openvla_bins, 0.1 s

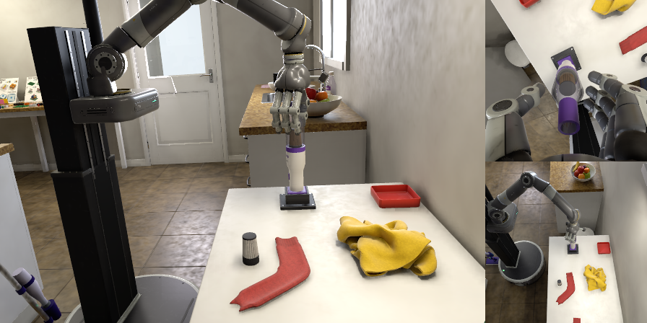R 159 -115 1149, 6 96 29, -53 28 -80, 76, tips 0 -51 176, 30 48 178, 0 48 178, -30 48 178. Camera 496, -7 -95 -29

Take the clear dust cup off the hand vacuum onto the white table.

128 129 128 128 128 128 96 128 135 128 128 121 128 128 121 128 128 121 128
